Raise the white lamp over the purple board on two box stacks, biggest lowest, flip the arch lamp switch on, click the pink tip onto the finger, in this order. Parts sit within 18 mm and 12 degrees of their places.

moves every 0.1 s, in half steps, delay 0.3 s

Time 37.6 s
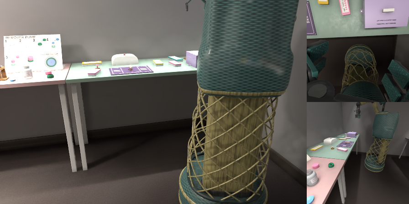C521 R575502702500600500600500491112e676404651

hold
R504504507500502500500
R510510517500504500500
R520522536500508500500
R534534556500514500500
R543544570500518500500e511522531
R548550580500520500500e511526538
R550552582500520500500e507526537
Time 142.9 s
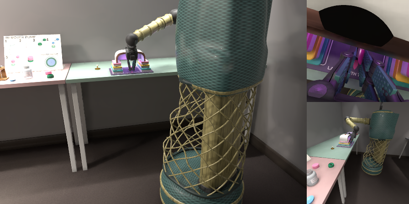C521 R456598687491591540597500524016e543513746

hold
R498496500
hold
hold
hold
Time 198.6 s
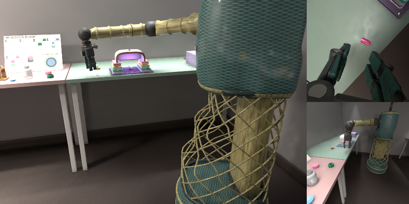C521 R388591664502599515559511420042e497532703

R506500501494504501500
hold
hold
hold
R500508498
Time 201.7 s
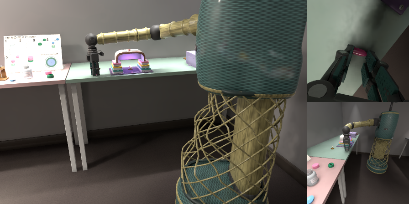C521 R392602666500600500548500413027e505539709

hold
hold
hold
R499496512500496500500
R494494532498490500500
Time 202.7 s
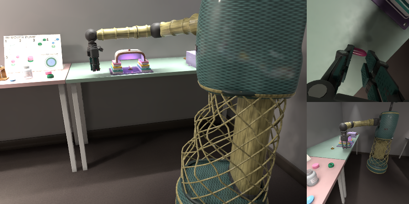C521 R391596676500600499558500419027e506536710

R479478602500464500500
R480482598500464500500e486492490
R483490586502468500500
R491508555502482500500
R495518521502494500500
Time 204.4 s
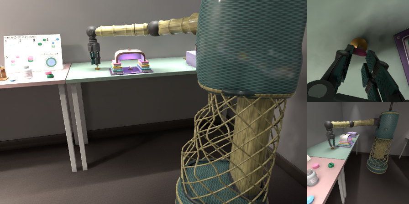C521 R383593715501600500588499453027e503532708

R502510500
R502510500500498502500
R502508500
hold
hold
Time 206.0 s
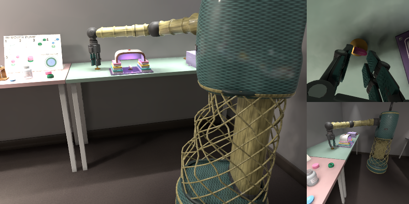C521 R383596715500600499589500454032e503533708

R504498501506478501500
R504500499508472502500
R504500499510468502500
R504500501510466502500
R504498501508466502500
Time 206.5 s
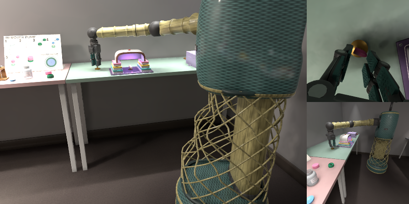C521 R384596715498600504594503466032e505533709

R504500499510466502500e516502512
R506500499509466504500
R506500499509466504500
R504498501510466502500
R504500499510466502500
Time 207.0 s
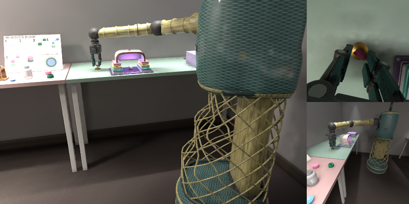C521 R385596716493599512600507498032e509532712

R504500501510464502500
R506500499508464502500
R504498499508466502500e520506511
R504500501510466502500
R504502499509466504500
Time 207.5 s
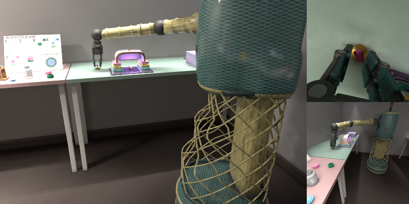C521 R386597716485597518594508532032e514531716

R504500499509466504500
R504498499510466502500
R504500499510466502500
R504500499510466502500
R504500499508466502500
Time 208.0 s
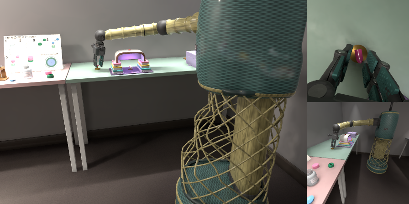C521 R387597716476595520578507562032e520531720

R504500499507468504500
R504500499507474504500
R504502499506480501500
R502506499
R500510498e500508500
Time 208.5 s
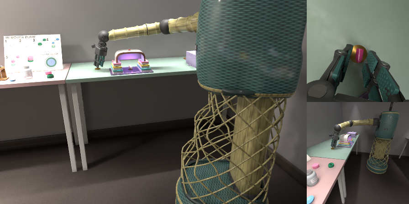C521 R388597716467592519555502584032e525530723

R500506498500500500500e498508500
Re498504500
hold
R500498498
hold
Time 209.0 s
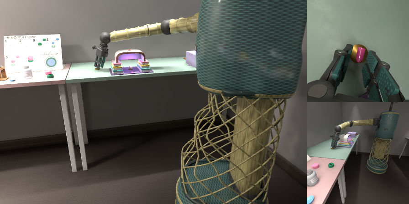C521 R388599716465592519547500588032e527531724

R498500500
R498500501500502500500
R498500501
R498500500500504500500
R498498500
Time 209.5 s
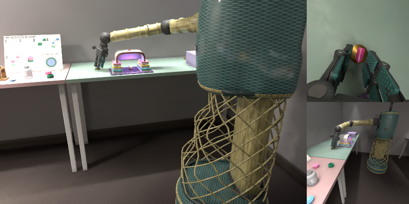C521 R388599717464592519547500588032e527531724

hold
hold
hold
hold
R500500498500500500481
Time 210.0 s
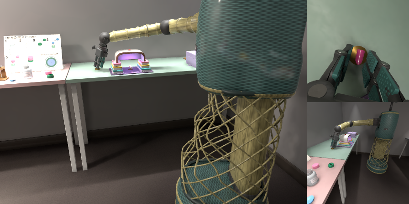C521 R387599717465592519549500587032e526531724

hold
hold
hold
R500496498
R500484498
R500470500
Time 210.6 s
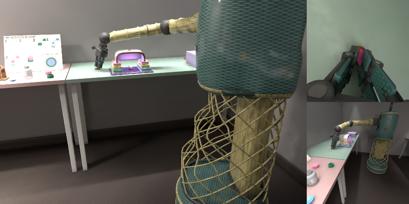C521 R387600717465592519549500587013e526531724

R500464500
R500466498
R500478498
hold
hold
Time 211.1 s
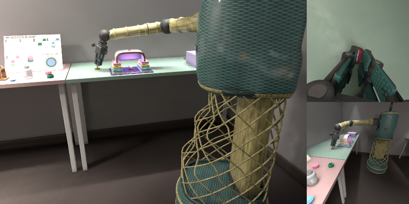C521 R388594717465592519549500587013e526529724

hold
hold
hold
hold
hold
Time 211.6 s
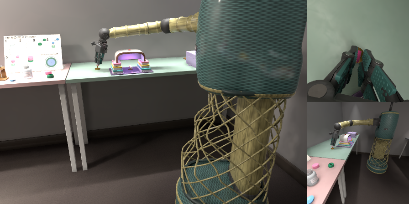C521 R388592717465592519549500587013e526528724

R500498498
hold
hold
hold
hold
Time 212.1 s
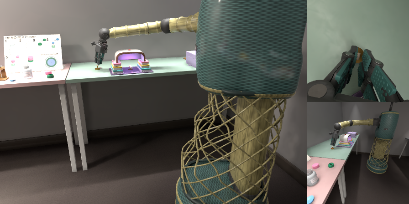C521 R388592717465592519549500587013e526528724

hold
hold
hold
hold
hold
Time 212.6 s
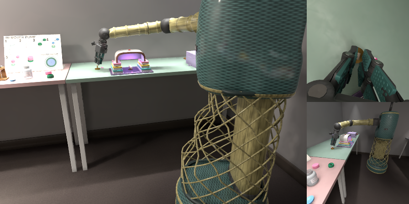C521 R388592717465592519549500587013e526528724

hold
hold
hold
hold
hold
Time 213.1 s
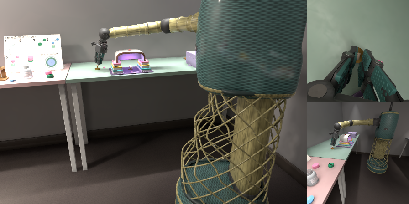C521 R388592717465592519549500587013e526528724

hold
hold
hold
hold
hold
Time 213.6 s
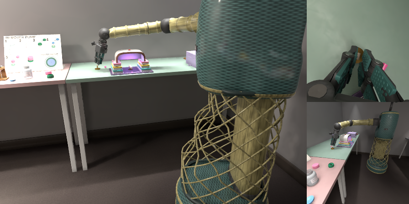C521 R388592717465592519549500587013e526528724

hold
hold
hold
hold
hold
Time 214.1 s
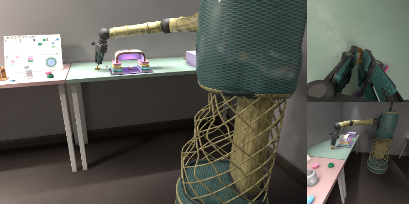C521 R388592717465592519549500587013e526528724

hold
hold
hold
hold
hold
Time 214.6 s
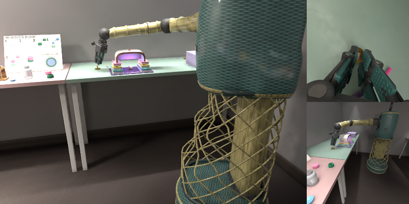C521 R388592717465592519549500587013e526528724

hold
hold
hold
hold
hold
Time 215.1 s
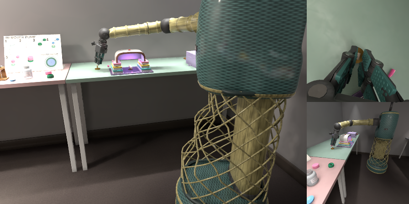C521 R388592717465592519549500587013e526528724

hold
hold
hold
hold
hold
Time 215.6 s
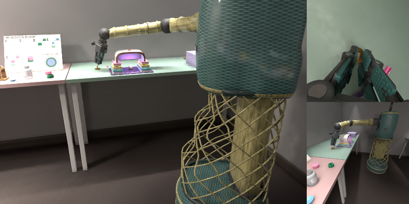C521 R388592717465592519549500587013e526528724

hold
hold
hold
hold
hold
